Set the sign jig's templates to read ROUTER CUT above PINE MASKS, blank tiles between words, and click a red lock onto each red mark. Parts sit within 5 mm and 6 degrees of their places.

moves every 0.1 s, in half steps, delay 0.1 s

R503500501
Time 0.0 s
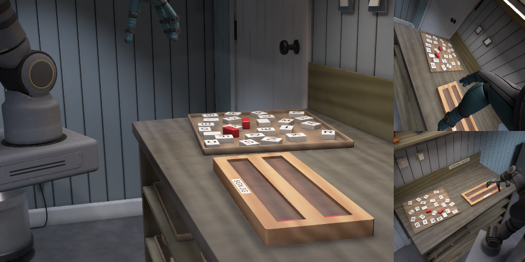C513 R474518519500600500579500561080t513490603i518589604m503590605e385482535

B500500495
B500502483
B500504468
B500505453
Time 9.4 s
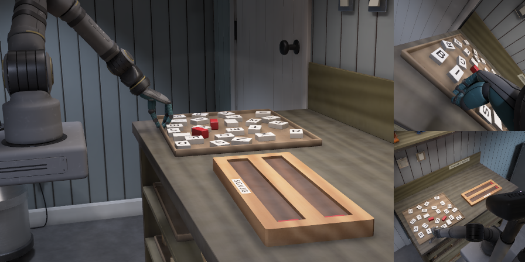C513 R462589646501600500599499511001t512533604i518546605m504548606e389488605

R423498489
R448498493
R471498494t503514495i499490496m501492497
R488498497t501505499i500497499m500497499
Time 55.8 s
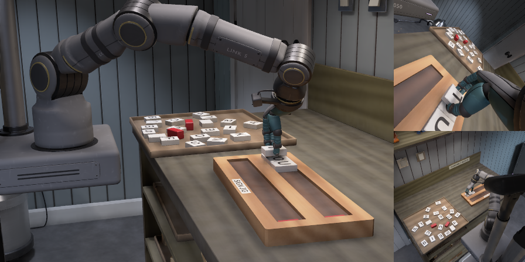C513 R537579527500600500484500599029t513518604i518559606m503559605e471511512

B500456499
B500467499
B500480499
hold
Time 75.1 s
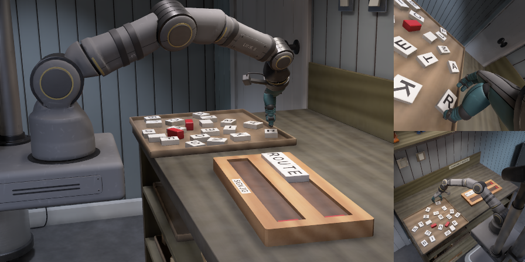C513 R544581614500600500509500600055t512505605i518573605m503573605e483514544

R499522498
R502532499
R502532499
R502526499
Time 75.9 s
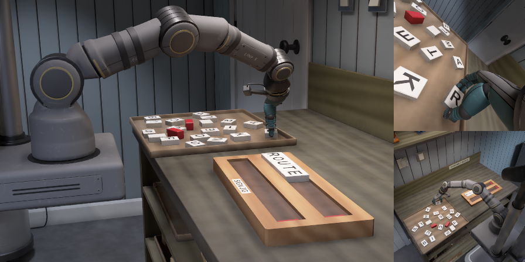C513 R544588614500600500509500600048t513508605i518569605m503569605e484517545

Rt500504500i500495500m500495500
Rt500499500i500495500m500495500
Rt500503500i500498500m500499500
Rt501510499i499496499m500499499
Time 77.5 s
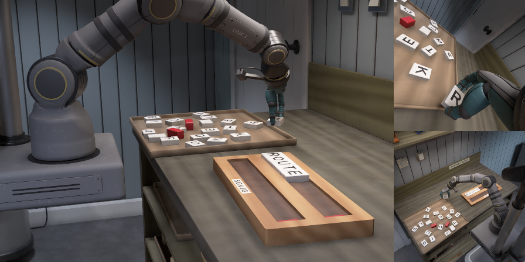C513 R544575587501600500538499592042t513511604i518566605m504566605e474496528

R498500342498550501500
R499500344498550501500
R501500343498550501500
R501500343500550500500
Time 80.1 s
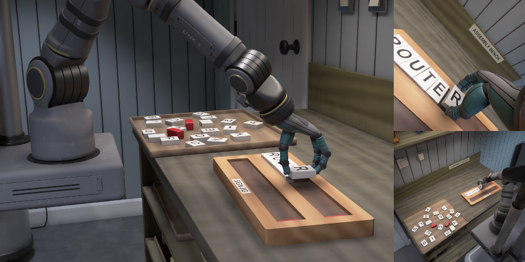C513 R544579498500600500598500517042t513511604i518565605m504566605e457487505

R499514503
R499518503
R500516504
R501512502
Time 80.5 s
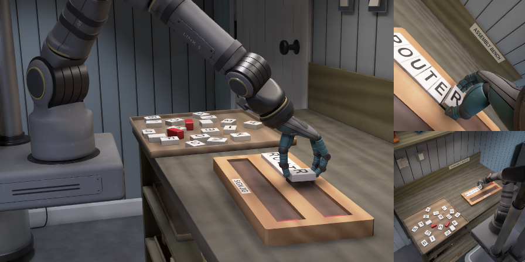C513 R544582498500600500598500517042t512511604i518565605m504566605e458488504

R501510502t500511499i500493499m500496499
Rt500504500i500498500m500499500
R500504500t500499500i500501500m500501500
R500502500t500499500m500501500
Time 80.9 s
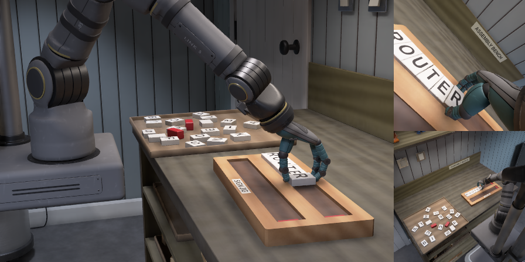C513 R544583499500600500598500517043t512510605i518566606m503566605e458489503

Rt500498500i500502500m500502500
Rt500498500i500502500m500503500
Rt500495500i500506500m500505500
Rt500497500
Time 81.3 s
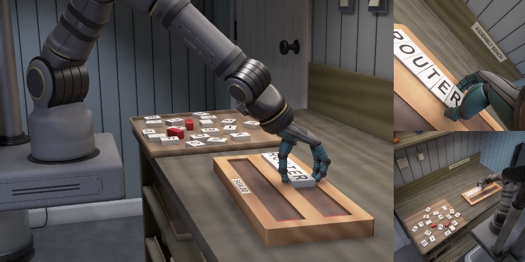C513 R544584499500600500598500517048t512508605i518568606m503569605e458489503

Rm500503500
hold
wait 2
R500492500
R501486502
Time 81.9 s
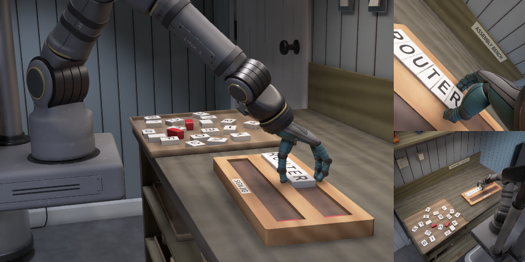C513 R544584499500600500598500517055t512505605i518573606m503573605e458489503

R500476509500498500500
R498470521500494500500
R493468552500484500500
R487472587500474500500t500503500i500498500m500497500
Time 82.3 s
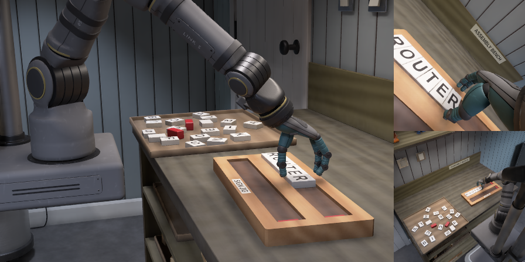C513 R544579501500600500598500520055t512505605i518573606m503573605e456486506

R480478624500462500500t500505500i500496500m500495500e486478537
R475486648500456500500i500496500m500495500e491482537
R468492660500450500500t500504500i500496500m500496500
R461498661500448500500i500498500m500499500
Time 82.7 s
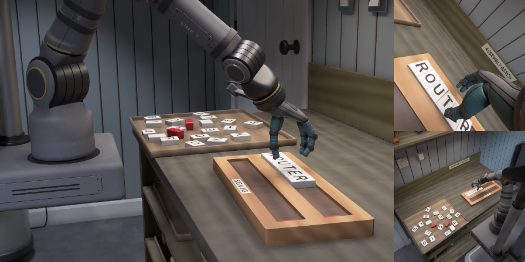C513 R540576523500600500591500541046t512509605i518569606m503568605e454483512

R454498655500448500500t501507499i500495499m500497499
R448500651500448500500t501500500i500499500m500499500
R439500645501448502500t500505500i500496500m500498500
R429500638501448502500t500499500i500501500m500501500
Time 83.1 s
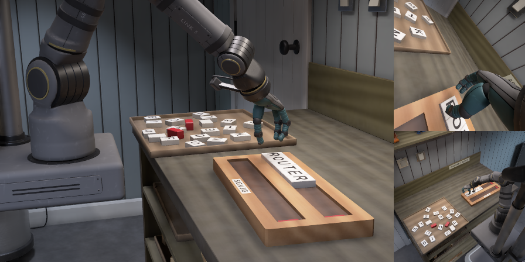C513 R532576550500600499574500568040t513513604i518566605m503566605e454482517

R419498630501448502500
R408500621502450499500t500498500m500501500
R397500615502450499500
R389500608500448500500
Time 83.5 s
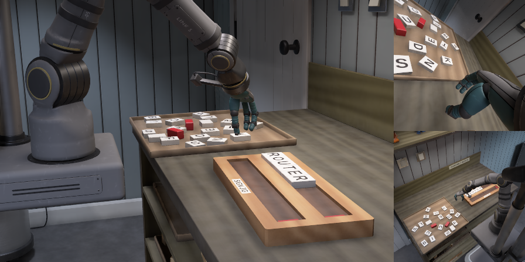C513 R517576574501600500549500587041t513513604i518567605m503567605e453480520

R379500601501448502500
R371502594501448502500
R362508587501448502500
R358516583501450502500
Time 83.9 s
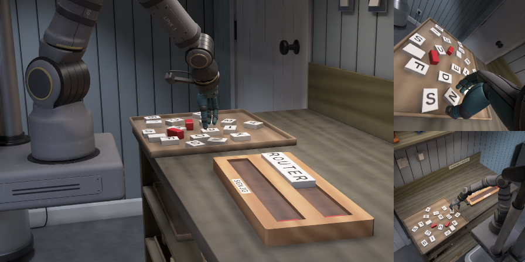C513 R495576592501600499519500598041t513513604i518567605m503567605e450479524

R363522576501452502500
R378524565501458502500
R407520547501468502500
R439514530501480502500
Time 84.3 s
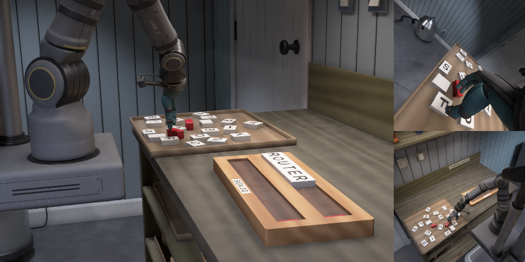C513 R472580605500600499491501600041t513513604i518567605m503567605e453480528

R469508514502488499500
hold
hold
R502500499
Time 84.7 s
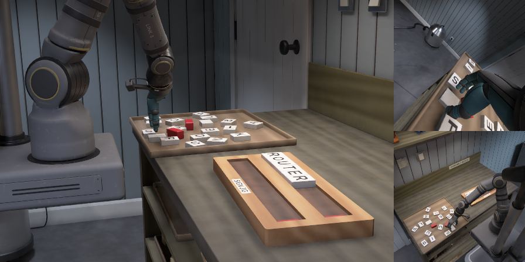C513 R466581608501600500484500599041t513513604i518567605m503567605e454481529

hold
R502502499
R502512504
R502522505
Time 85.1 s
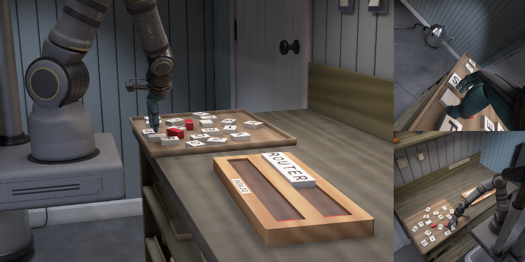C513 R466582608501600500484500599041t513513604i518567605m503567605e455481529

R502530505
R502530504
R501524502
R500516500t500503500i500497500m500497500
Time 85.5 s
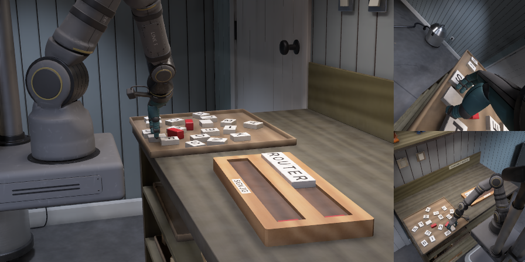C513 R466587609500600500484500599041t513513604i518567605m503567605e461484530

R502510499t500505500i500495500m500495500
Rt500505500m500495500
R502502499t500504500i500495500m500495500
Rt500504500i500496500m500495500
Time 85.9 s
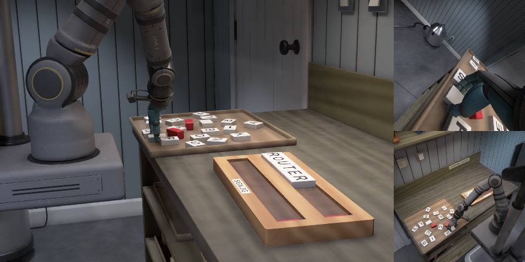C513 R466589609500600500484500599032t513517604i518562605m503561605e462485531

Rt500499500i500498500m500500501
Rt500505499m500499499
Rt500510498i499495499m500498499
Rt501515497i499493498m500496498
Rt501513497
R501500497t501513497i500491498m500494498
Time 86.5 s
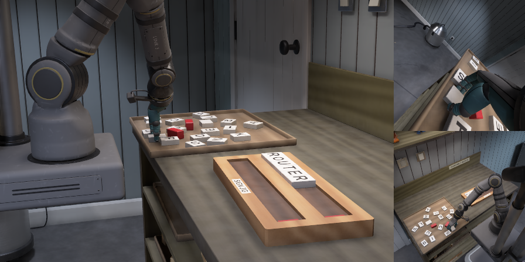C513 R466589609501600500484500599029t513519604i517561605m503561605e462485531

Rm500495499
R501498497
R501498497
hold
hold
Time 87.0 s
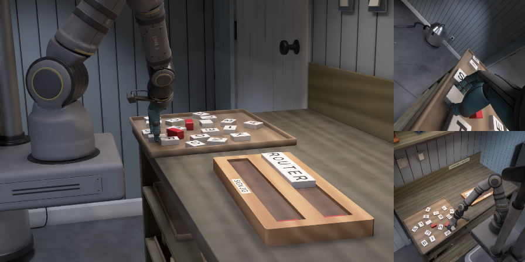C513 R466589609501600500484500599029t513519604i518560605m503560605e462485530

hold
R501488497
R501476497
R503460497500502500500
R509452496499504503500
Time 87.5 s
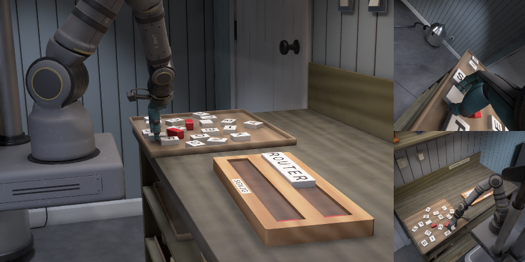C513 R466586609501600500484500599029t513519604i518560605m503560605e459483530

R529448491499514503500
R556452483500526500500
R594464470500546500500
R627476460500562500500
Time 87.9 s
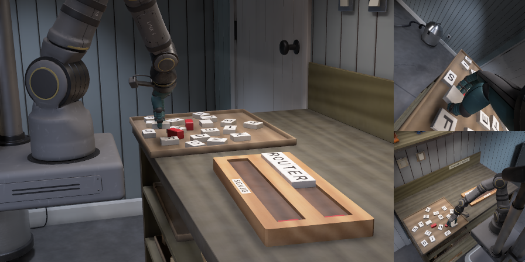C513 R473578607500600500494500600029t513519604i518560605m503560605e450479528

R649488450500574500500
R655494444500578500500
R654498438499582498500
R650500434499582498500
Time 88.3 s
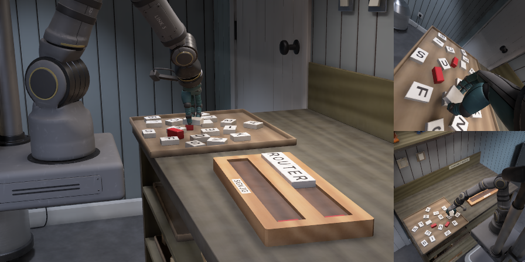C513 R498576598499600500538500593029t513519604i518560605m503560605e450479529

R641498429499582498500
R634500423499582498500
R625500417499584498500
R613500411499584498500
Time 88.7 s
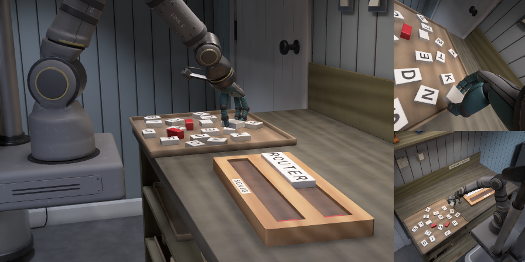C513 R522576585499600500578501563029t513519604i518560605m503560605e452480537

R600498401499584498500
R590498395498582496500
R577498385497582497500
R566498380497582497500
